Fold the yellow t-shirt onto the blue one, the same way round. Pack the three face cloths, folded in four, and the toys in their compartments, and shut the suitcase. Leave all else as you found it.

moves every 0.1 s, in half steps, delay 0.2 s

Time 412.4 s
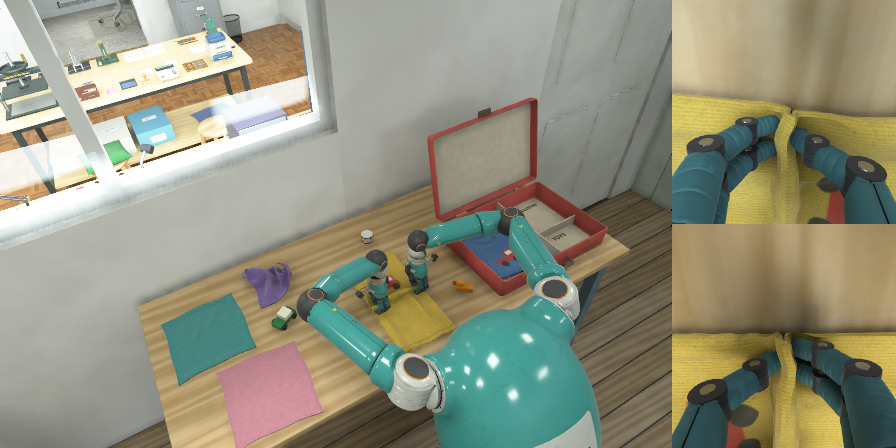C542 R541828521499600500548500412006t500489646i512512647m488513647e615760526 L506827502501600500453500588007t500513645i512489647m488489647e460750447

Rt500518491i500484494m500487494 Lt500499500i500501499m500506500
Rt500528484i500477490m500479490 Lt500499500m500507499
R500508502t500530482i500476488m500478488 Li500503499m500502499
R500508502 L498508500t500488495i500512496m500510495
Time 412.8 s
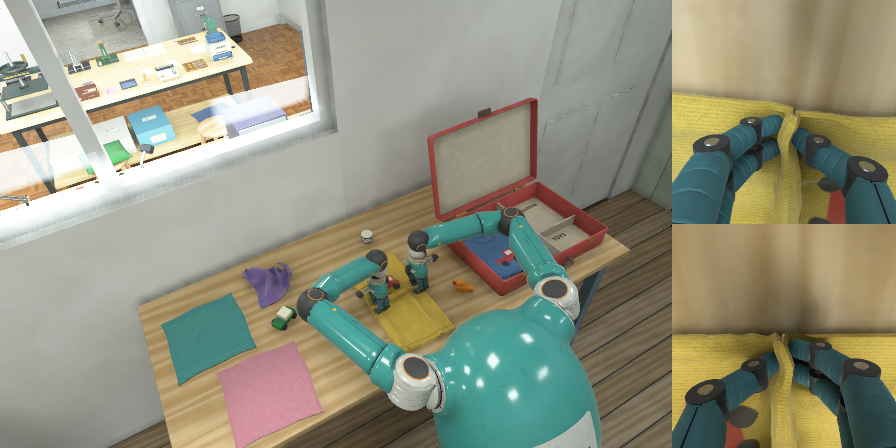C542 R541829520499600500548500412003t500489645i512510646m488510646e615760526 L506827502501600500453500588006t500514646i512491647m488492648e460750447

Lt500478488i500520491m500518490
Lt500470482i500525486m500524486
Lt500472483i500523487m500523487
R502510502 L498508500
hold
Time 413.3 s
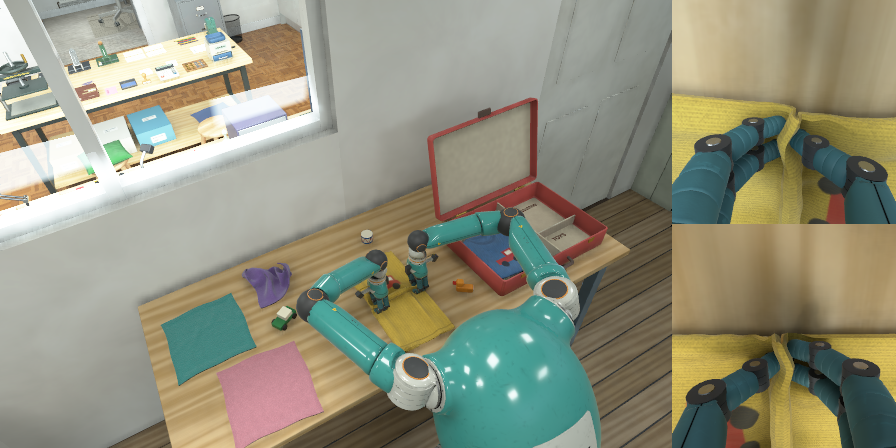C542 R541829521499600500548501412002t500490645i512510646m488510646e615760526 L506828502501600500453500588000t500512644i512494646m488494646e460751446

R502508500 Lt500473485
L498508500
L498510500
hold
R500510502 L498508500
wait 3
R502508502 L498510500
hold
hold
L498508500
hold
hold
R502486502 L498488502
R502464502498502498500 L498468502500500502500
R500450500 L498454502500500502500
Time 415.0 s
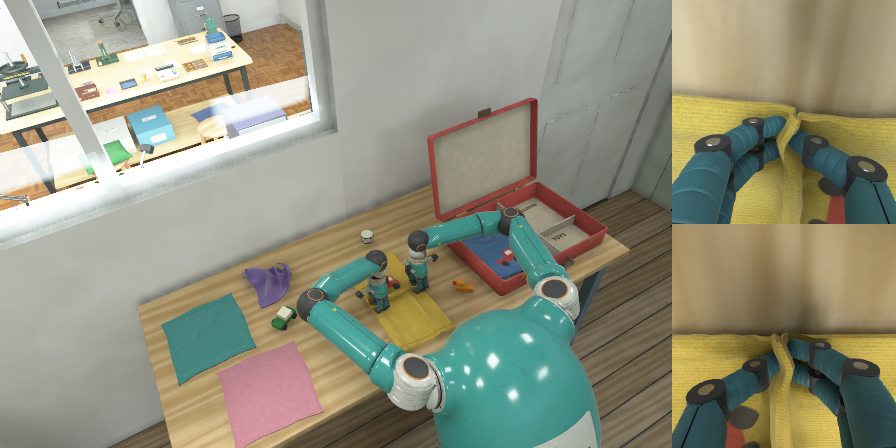C542 R541828521499600500548500412002t500490645i512510646m488509646e615760526 L506827502501600500453500588000t500512644i512494646m488494646e460751446

R500446500 L500450500
R500446500 L500452500
R500448500 L500452500
R500450500500500498500 L500450500
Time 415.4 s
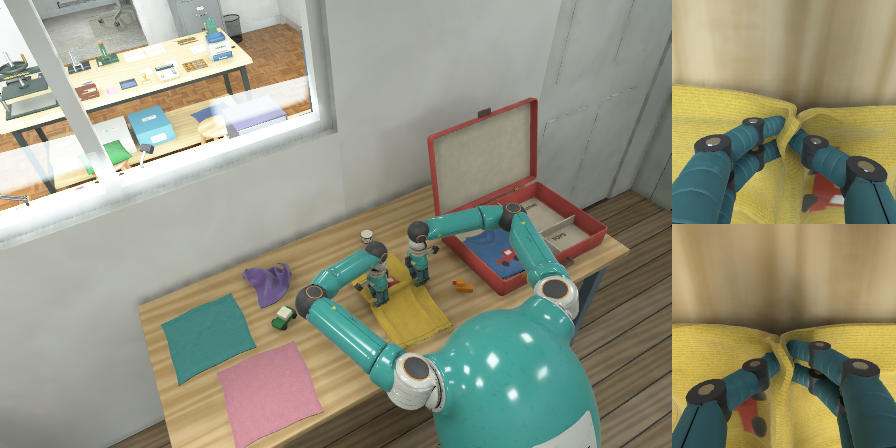C542 R541818521500600500547500412002t500490645i512510646m488509646e616755526 L505818502500600500453500588000t500511644i512494646m488494646e459746446

R500450500 L500450502
R498448500 L500450500
R500448500 L500448500
R500448500 L500450500
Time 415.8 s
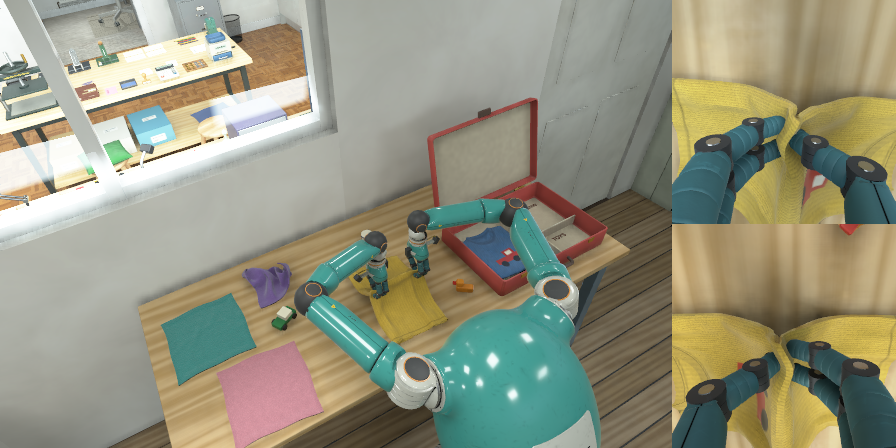C542 R541806521501600500547499412002t500490645i512510646m488509646e616750526 L505807502500600500453500588000t500511644i512494646m488494646e460741444

R500448500 L500450500
R500450500 L500448502
R500450500 L500448500e508468493
R500448500e500472494 L500448500
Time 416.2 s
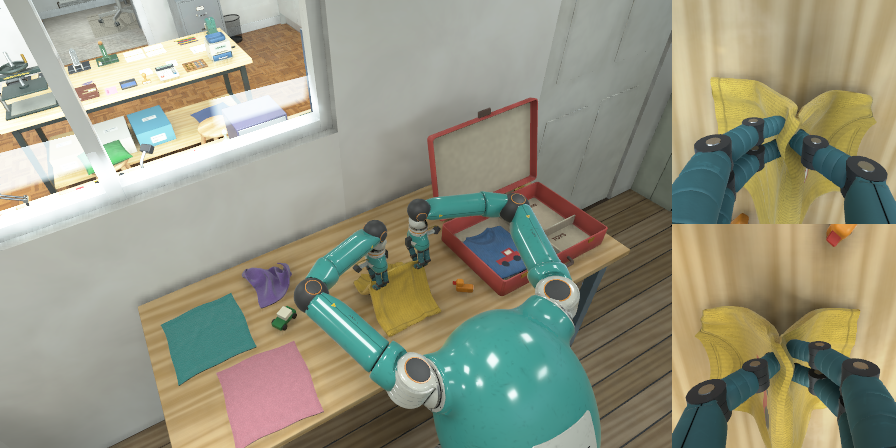C542 R541794521501600500547499412002t500490645i512510646m488509646e615744525 L505795502500600500453500588000t500511644i512494646m488494646e460736443

R500448500e499466492 L500448500
R498448500e496472494 L502448500
R500450500e496480496 L500450500
R500450500e495476492 L500450502e506486498
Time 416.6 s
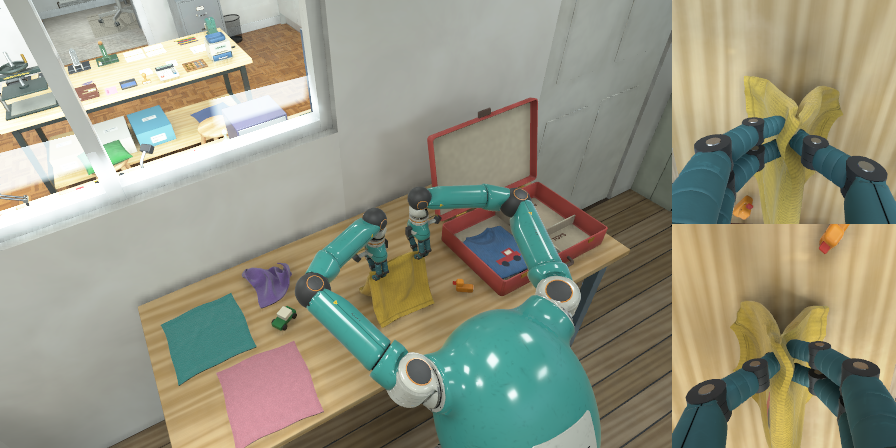C542 R541783521501600500547500412002t500490645i512510646m488509646e615738524 L506783502500600500453500588000t500511644i512494646m488494646e462729442

R500448500e497462488 L500446502500498500500e510486501
R500452500e499460486 L500450500e512480499
R500446500e497458484 L502446500
R500448500e497462484 L502448500
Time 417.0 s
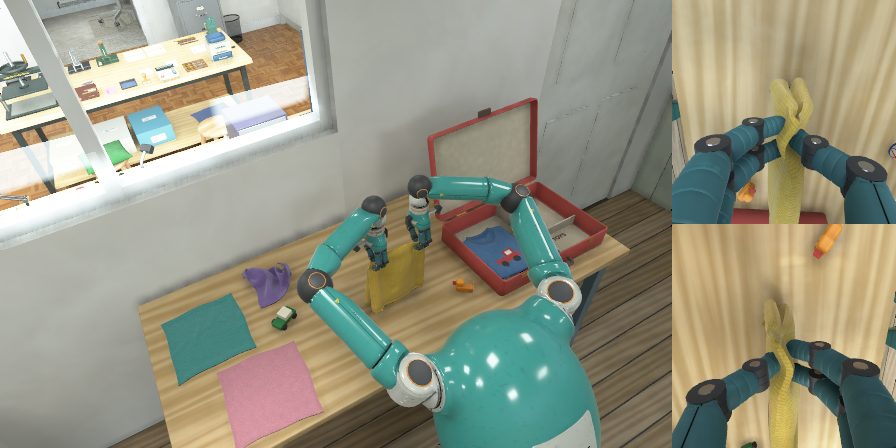C542 R541772521501600500547499412002t500490645i512510646m488509646e613732522 L505772502500600499453500588000t500511644i512494646m488494646e464725442

R500450500e497462482 L500450500
R500448500e497460480 L498450500
R500448500e497458478 L500448500
R500448500500500502500e495462480 L500448500
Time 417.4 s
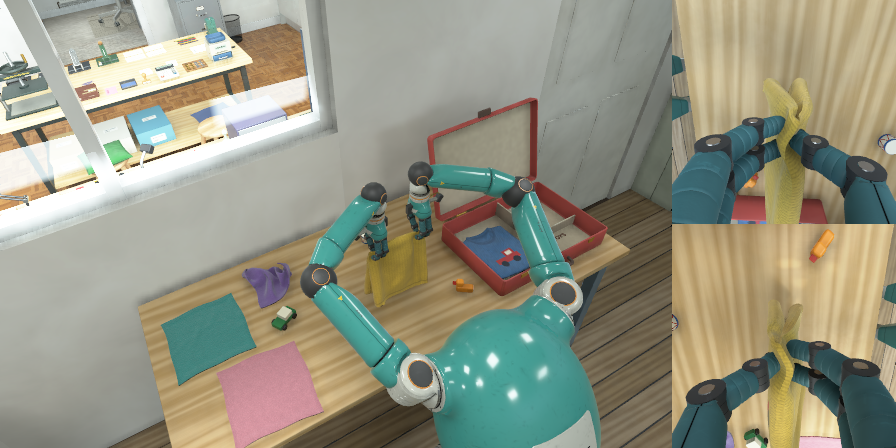C542 R541760521501600500547499412002t500490645i512510646m488509646e613723518 L506760502500600500453500588000t500511644i512494646m488494646e467720442

R500448500e493466478 L500450500e518472497
R498448500e490464477 L500450500e524464494
R500452500e489470479 L500452500e524470496
R500470498 L500470500
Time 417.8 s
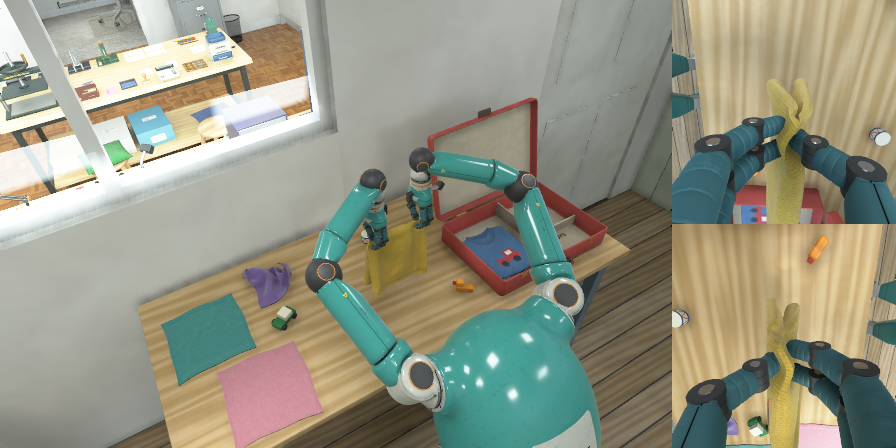C542 R541747522500600500547499412002t500490645i512510646m488509646e611712512 L506747503500600500453500588000t500511644i512494646m488494646e472713441

R500492500 L500492500
hold
hold
hold
